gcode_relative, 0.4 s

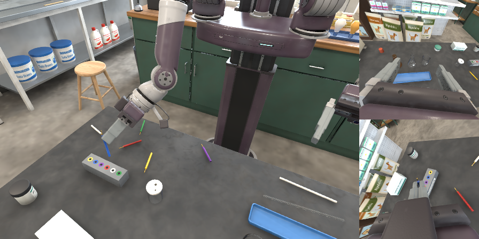R 662 -226 127, 67 -42 -61, -73 -53 -43, 5. L 560 294 249, 85 -17 -49, -22 -98 -4, 94. Camera 941 133 542, -68 -34 -65, -46 89 1

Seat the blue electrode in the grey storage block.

T1 G91 G1 X12.5 Y-19.3 Z-5.8 A-10.0 B5.5 C10.9 S0.0
T2 G91 G1 X0.0 Y-0.3 Z0.1
